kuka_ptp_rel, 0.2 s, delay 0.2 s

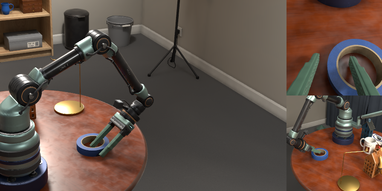R joints -6 60 86 86 0, 278 27 21, -79 -8 -61, -9 100 0, 54. Camera -254 -1153 858, 46 77 -44, 87 -49 5

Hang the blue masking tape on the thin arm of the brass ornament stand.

PTP_REL {A1 -0.01, A2 0.09, A3 -0.04, A4 0.03, A5 0.01}
GRIP(13.9)
